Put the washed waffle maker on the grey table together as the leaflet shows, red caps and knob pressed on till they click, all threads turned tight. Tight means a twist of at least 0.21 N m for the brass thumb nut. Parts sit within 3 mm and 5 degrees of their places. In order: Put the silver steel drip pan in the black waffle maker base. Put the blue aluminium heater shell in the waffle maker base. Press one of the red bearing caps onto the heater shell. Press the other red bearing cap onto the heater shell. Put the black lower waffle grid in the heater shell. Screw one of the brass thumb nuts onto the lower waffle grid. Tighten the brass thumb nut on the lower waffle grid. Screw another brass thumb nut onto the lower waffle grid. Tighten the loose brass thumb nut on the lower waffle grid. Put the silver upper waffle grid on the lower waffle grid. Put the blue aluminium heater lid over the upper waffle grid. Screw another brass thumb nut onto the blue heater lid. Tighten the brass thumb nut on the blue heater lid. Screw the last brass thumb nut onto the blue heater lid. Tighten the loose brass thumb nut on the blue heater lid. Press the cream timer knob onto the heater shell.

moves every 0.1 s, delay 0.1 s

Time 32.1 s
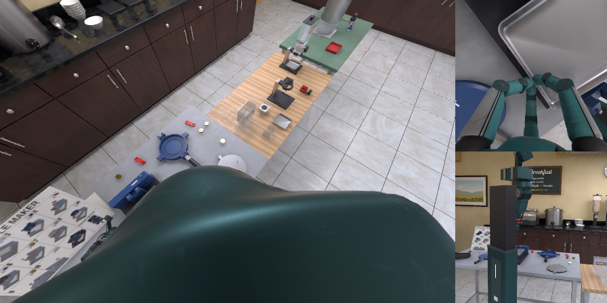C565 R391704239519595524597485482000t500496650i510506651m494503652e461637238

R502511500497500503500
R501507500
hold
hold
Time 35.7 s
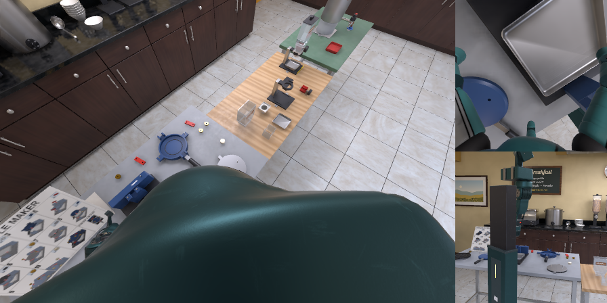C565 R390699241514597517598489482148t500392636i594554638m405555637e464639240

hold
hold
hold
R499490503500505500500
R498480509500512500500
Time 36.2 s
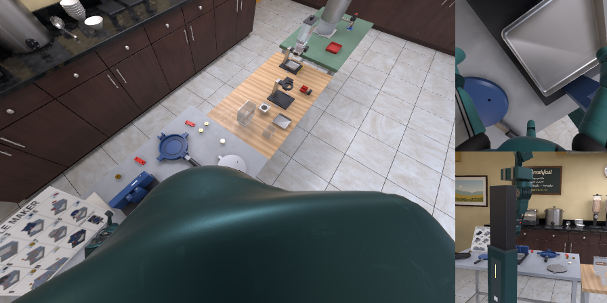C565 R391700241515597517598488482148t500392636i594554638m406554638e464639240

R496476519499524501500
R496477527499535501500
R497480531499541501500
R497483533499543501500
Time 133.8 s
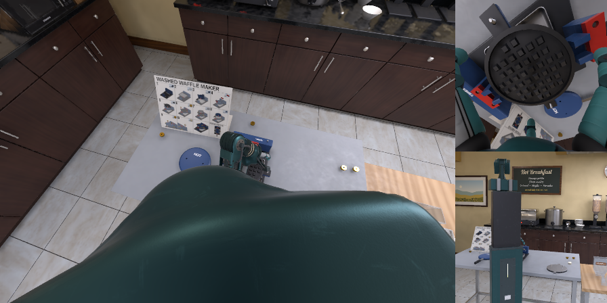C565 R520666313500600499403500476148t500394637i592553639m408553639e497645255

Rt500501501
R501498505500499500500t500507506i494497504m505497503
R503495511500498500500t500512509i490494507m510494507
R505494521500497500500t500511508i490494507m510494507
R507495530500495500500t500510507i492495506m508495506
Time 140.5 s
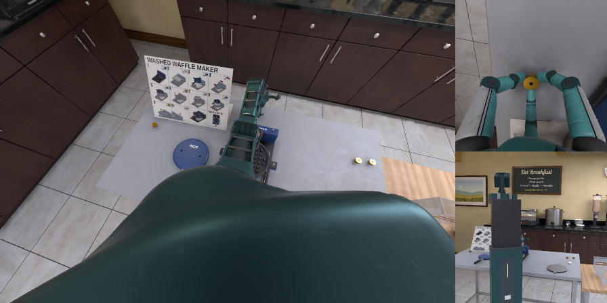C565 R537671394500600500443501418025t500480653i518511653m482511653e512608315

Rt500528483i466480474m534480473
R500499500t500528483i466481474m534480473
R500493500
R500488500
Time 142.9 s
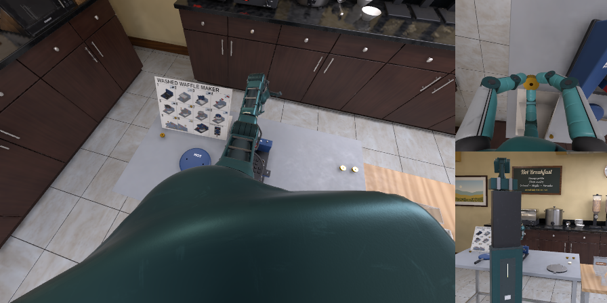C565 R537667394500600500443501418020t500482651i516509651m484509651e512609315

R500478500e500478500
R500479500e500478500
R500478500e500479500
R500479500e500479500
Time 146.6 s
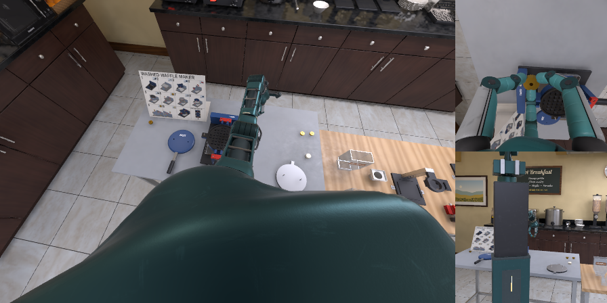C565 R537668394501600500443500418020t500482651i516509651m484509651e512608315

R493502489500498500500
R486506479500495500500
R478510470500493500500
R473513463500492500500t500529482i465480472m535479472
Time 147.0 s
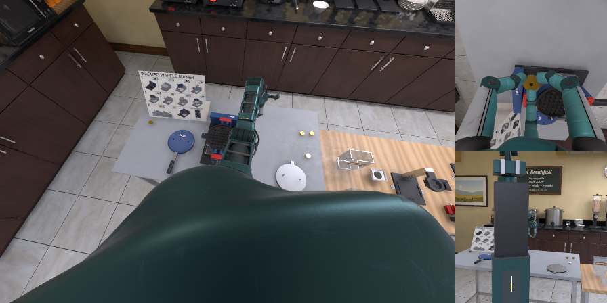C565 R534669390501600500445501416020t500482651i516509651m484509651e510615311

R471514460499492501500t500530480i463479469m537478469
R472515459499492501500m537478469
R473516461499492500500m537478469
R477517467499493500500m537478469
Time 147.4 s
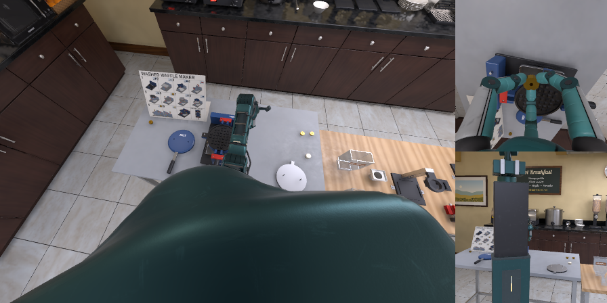C565 R523675373500600500456500410020t500482651i516509651m484509651e504631294

R483515477500495501500
R490511487500497501500
R496506495
R500502499499499500500
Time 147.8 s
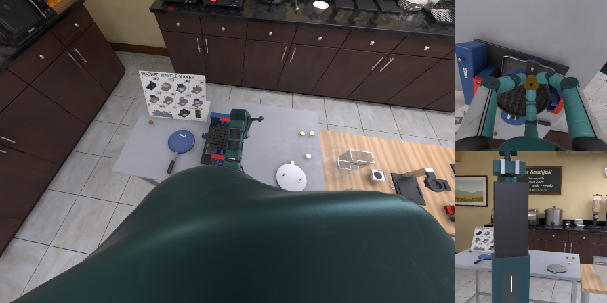C565 R516681363500600501463501407020t500482651i516509651m484509651e501637282

hold
hold
hold
R499499500
hold
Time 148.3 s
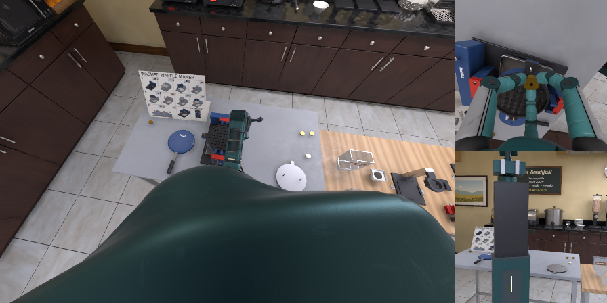C565 R516682362500600500464500407020t500482651i516509651m484509651e501637282

hold
hold
R501510500501500500500
R501519501
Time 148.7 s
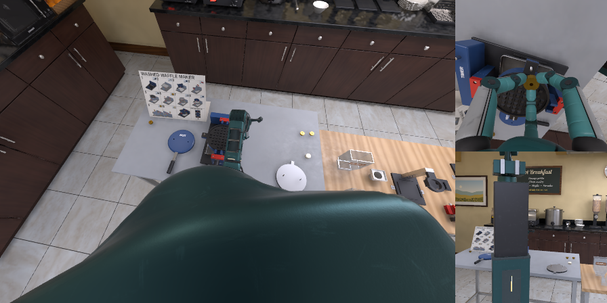C565 R515682362500600500464500407020t500482651i516509651m484509651e501637282

R501520500
R501514500
R500511499
R500508500
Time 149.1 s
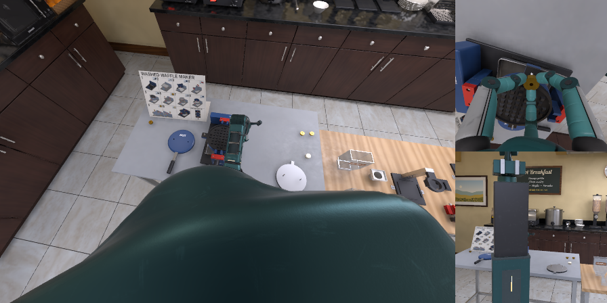C565 R516689363500600500464500407020t500482651i516509651m484509651e501638281

R500504500
hold
hold
R500501500
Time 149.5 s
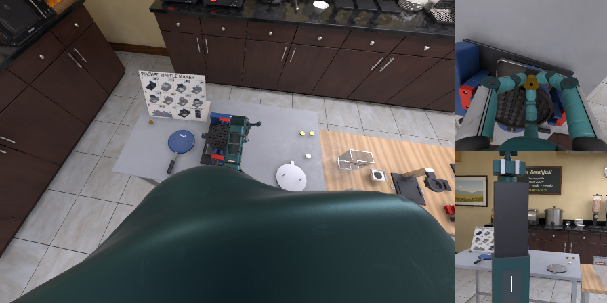C565 R516691363500600501464501407020t500482651i516509651m484509651e501638281

R500503500
R500503500
R500502500500502500500
R500501501500508500500
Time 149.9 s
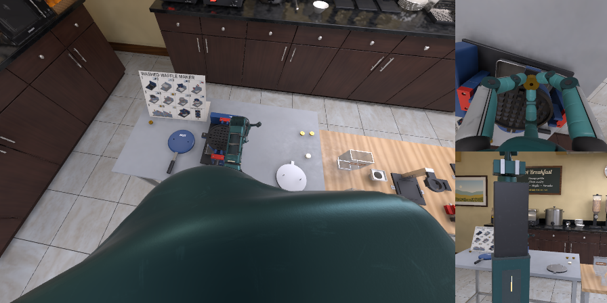C565 R516692363500600500463500407020t500482651i516509651m484509651e501638281

R499501500500517500500
R499501500500533500500
R499501500500547500500
R499501500500555500500
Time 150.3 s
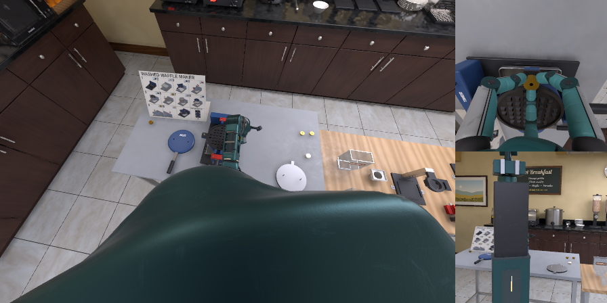C565 R516692363500600500434500425020t500482651i516509651m484509651e499637283

R499501500500557500500
R499501500500557500500
R499501500499556501500
R499500500499556502500
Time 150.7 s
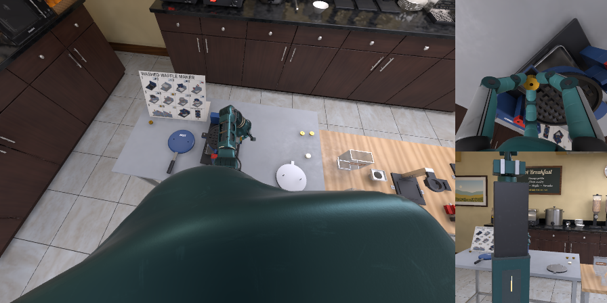C565 R516692363500600501400500497020t500482651i516509651m484509651e497631294

R499500500500556502500
R499500500500557502500
R499500500501557502500
R499500500501557502500
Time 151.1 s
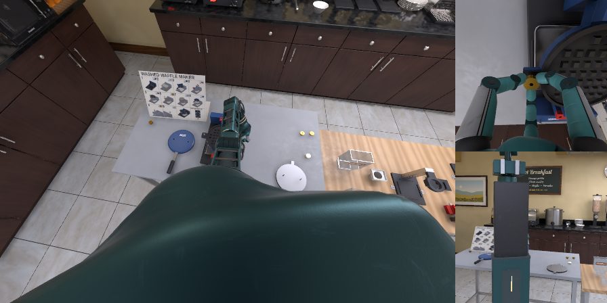C565 R516692362498600503430497571020t500482651i516509651m484509651e499619308

R499500500501556502500
R499500500501556502500
R498500500501556501500t500529481i463480468
R498500500500557501500
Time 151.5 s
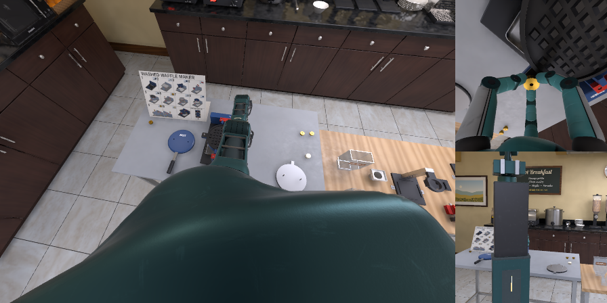C565 R516692362501600506504494600020t500483651i516509651m484509651e506608317

R499500501500556502500
R499500501500556502500
R499500501499556502500
R500500501499556503500
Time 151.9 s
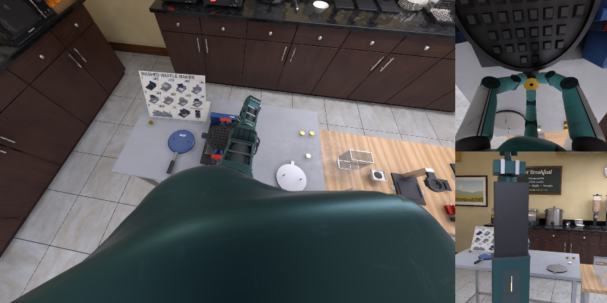C565 R515692362504600503576495565020t500483650i516509651m484510651e511612312

R500500501500556503500
R500500500501556502500
R500500500501556502500
R500500500501555502500
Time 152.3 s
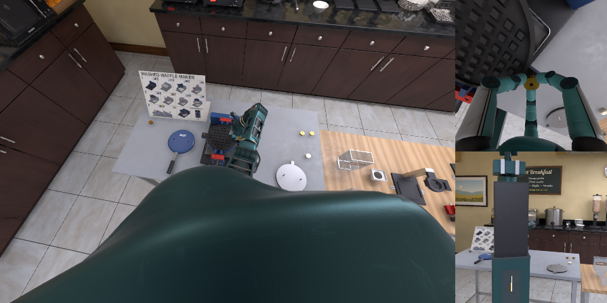C565 R516692363501600500599499489020t500483651i516509651m484509651e513624300

R500500500501556501500t500529482i463480468m537478468
R500500500500556500500i463480468
R500500500500556500500i463480468
R500500500501556500500i463480468
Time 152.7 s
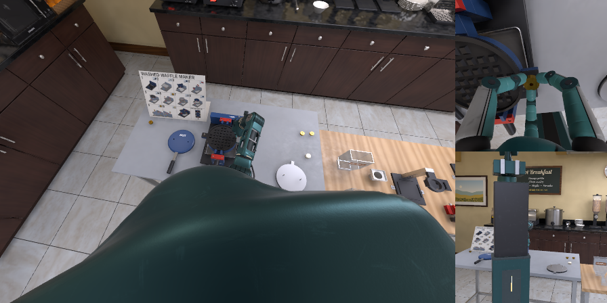C565 R516692363500600499560500420020t500482651i516509651m484509651e508634287

R499500500501552500500i463480468
R499500501501533500500i463480468
Ri463480468
R500500501500502499500i462480468
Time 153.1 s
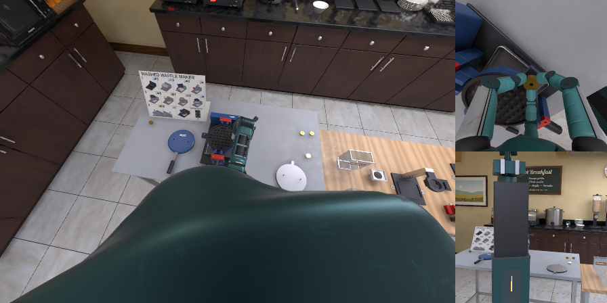C565 R516692363499600501504501400020t500482651i516509651m484509651e503638280

Ri463480468
Ri463480468
Rt500523487i470484478m530482478
Rt500508497i488494495m511493495
R500500500t500499500i500500501m500500501
Rt500499500i501500500m499500500
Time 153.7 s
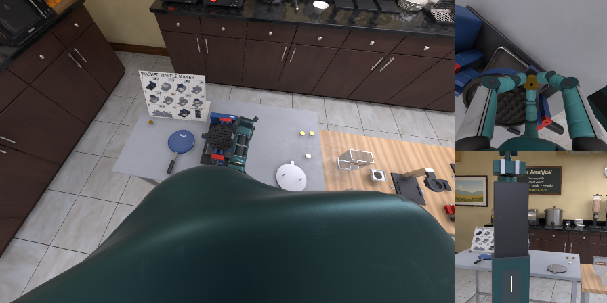C565 R516692363500600501504501400021t500482651i516509651m483510652e503638280

R500501500499496500500t500499499i501501499m499501499
R500500500501479501500t500499499i501501499m499501499
R500499499505460502500t500497499i502501499m498501499
R501498499506448503500m498501500
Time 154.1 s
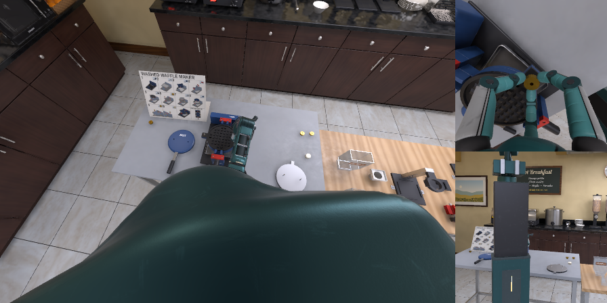C565 R516692363499600501516502401026t500480651i519511652m481511652e504638280

R502499499506444503500
R502499500505443503500t500499501i501501501m498501501
R501500501504442502500t500498502i502501501
R500499501503442501500i502501501m498501501
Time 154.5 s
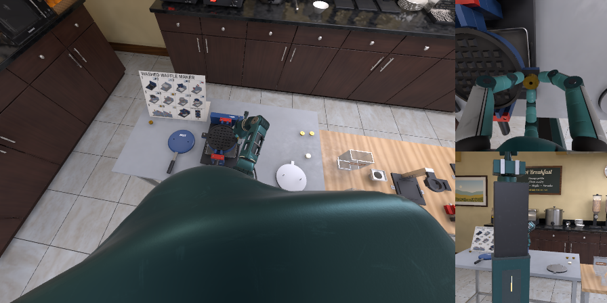C565 R516692363492599507581510442030t500477651i520512651m480512652e511634287

R500499500502443499500t500498501
R500499500504443497500
R499499499506443495500t500499500i501501500
R499499499508444495500
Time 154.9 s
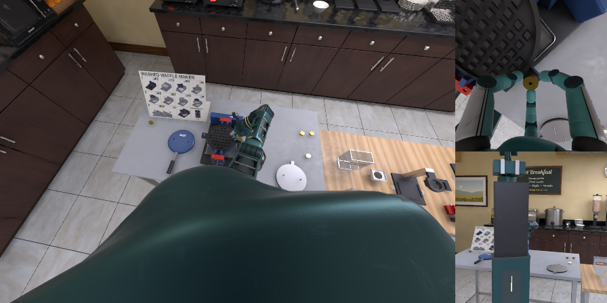C565 R516692363489599504597510522034t500475652i522513652m478513653e517619304

R499499499509443496500
R499499499509443497500
R500499499509444497500
R500499500508443497500
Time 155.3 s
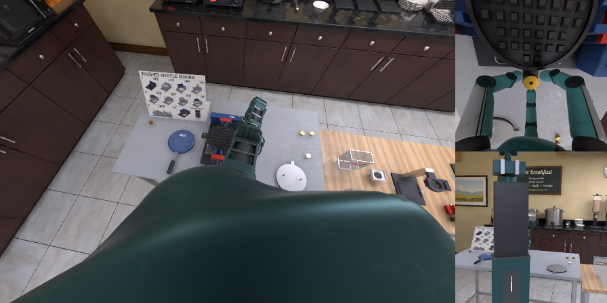C565 R516691362489599509550497587035t500474652i523513652m478513653e515610313

R500500500507443498500
R499500500506444498500
R499500501505443497500
R499500501505443496500
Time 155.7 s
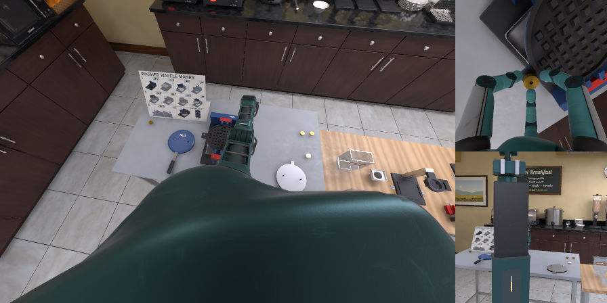C565 R516691362484598509470486594035t500474652i523513652m478513653e508614311

R500500501506443495500
R499501500507444495500
R499500499507443495500
R499500499508443496500
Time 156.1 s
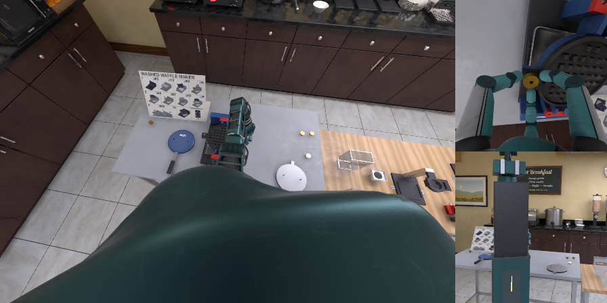C565 R516691363484599504410484540035t500474652i523513652m478513653e502624302

R500500499508444497500
R500501499508444498500
R500501499508443499500
R500502500508444499500
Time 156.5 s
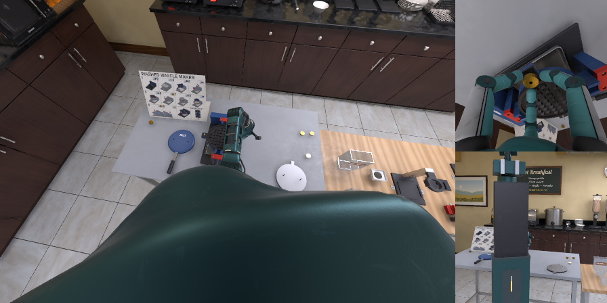C565 R516691362486599502410488458035t500474652i523513652m478513653e501634288

R500502500508446499500
R501502500507462499500
R501501500504484500500
hold
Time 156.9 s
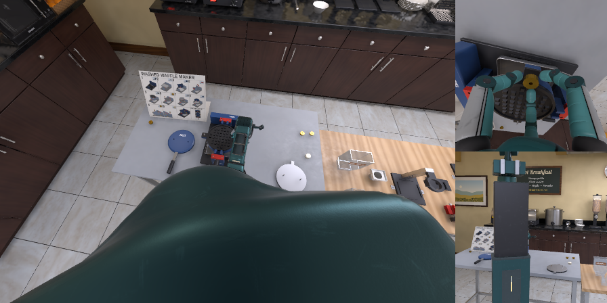C565 R516692363487599502461497408035t500474652i523513652m478513653e503638280

R500500500500500500500
hold
Rt500501500m501499500
Rt500505500i496498500m505497500
hold
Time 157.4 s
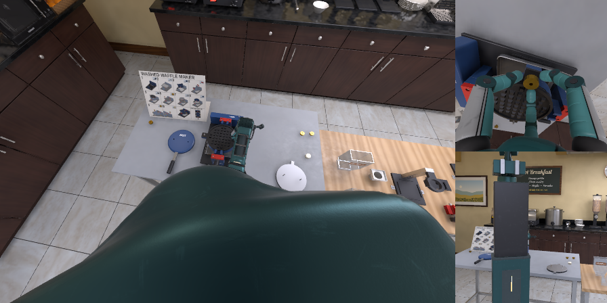C565 R516692362487599503463498407035t500475652i523513652m478513653e503638280

Rt500505500m505497500
R499500500t500504500i496498500
Rt500501500i496498500m501500499
R500500500500501501500t500504498i496497498m506496497
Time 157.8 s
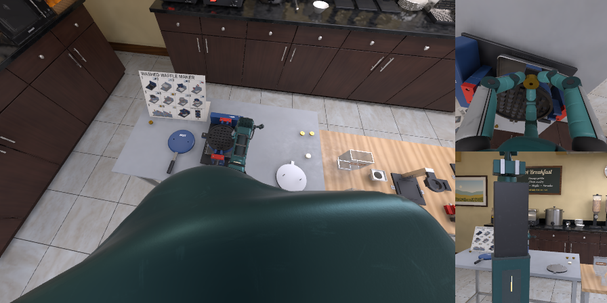C565 R516692362487599503463498407025t500479653i519511652m482510653e503638280

R500501500497516501500t500508496i491495495m511494494
R499501500494536501500t500511495i488493493m515491492
R499500500493550501500m514492493
R499500500492555501500m514492493
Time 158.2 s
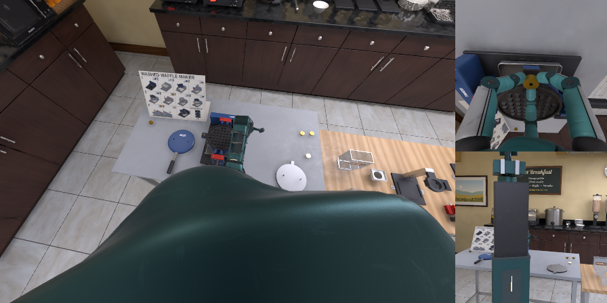C565 R516692362486599502434492425022t500480652i517510651m484510652e502637282

R500500500492557501500t500512495i487492493m516491492
R500500500492557502500t500513494i485491492m517490491
R500500500492557503500t500514494i484491491m518489490
R499500500491557504500
